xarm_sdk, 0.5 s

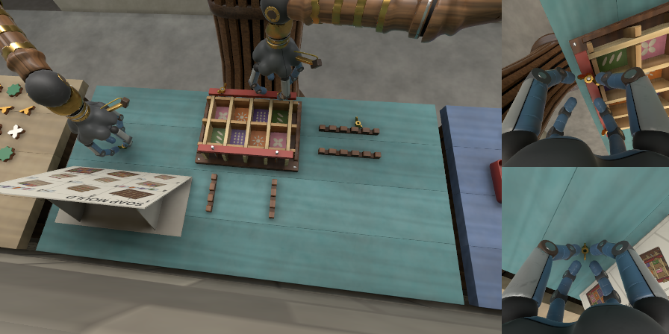R 500 -413 868, 0 0 -100, 99 -17 0, 32, tips 0 -26 179, 26 0 179, 0 26 179, -26 0 179. L 292 95 932, -1 0 -100, 90 44 -1, 60, tips 0 40 178, 40 0 179, 0 -39 179, -40 0 178. Base. Camera 804 114 1604, -32 -9 -94, -11 99 -6
right.set_servo_cartesian([499.9, -413.2, 868.1, -179.9, 0.0, 80.2])
right.set_gripper_position(140)
right.move_thumb(0.0, -26.0, 178.9)
right.move_index(25.9, -0.3, 178.5)
right.move_middle(0.0, 25.8, 178.8)
right.move_ring(-25.6, -0.1, 179.2)
left.set_servo_cartesian([292.0, 95.0, 931.8, -179.5, -0.2, 116.3])
left.set_gripper_position(260)
left.move_thumb(0.0, 40.0, 178.4)
left.move_index(40.3, 0.2, 178.6)
left.move_middle(0.4, -39.3, 178.8)
left.move_ring(-40.1, -0.4, 178.4)
base.move(0.0, 0.0, 0.0)

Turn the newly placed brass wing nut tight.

right.set_servo_cartesian([499.0, -413.7, 868.4, -179.9, -0.1, 80.2])
right.move_index(25.8, -0.3, 179.4)
right.move_middle(0.0, 25.9, 178.8)
right.move_ring(-25.7, -0.1, 179.2)
left.set_servo_cartesian([253.0, 82.4, 931.7, -179.8, 0.0, 136.5])
left.move_thumb(0.0, 39.3, 179.0)
left.move_index(40.0, 0.2, 178.5)
left.move_middle(0.4, -39.4, 178.7)
left.move_ring(-40.1, -0.4, 178.3)
base.move(0.1, -0.2, 0.0)
